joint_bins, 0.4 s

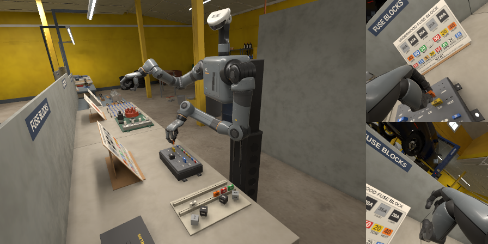R joints 24 61 -16 129 28 -72 51, 602 -247 434, 40 1 -92, 92 0 40, 13, tips 17 26 108, 26 67 109, 6 44 75, -13 41 67. L joints -2 6 -63 108 -39 -94 75, 385 -24 131, 5 2 -100, -95 -32 -6, 2, tips 16 -37 122, 24 -55 125, 6 -56 124, -13 -42 57. Torso joints 803. Base. Camera 587 1027 626, -24 -91 -33, -96 28 -6

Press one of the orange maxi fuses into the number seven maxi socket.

128 128 128 128 128 128 128 35 128 128 128 128 128 128 128 128 128 128 128 128 135 127 123 108 136 149 127 0 129 128 128 128 128 128 128 128 128 128 127 127 128 128 128 128
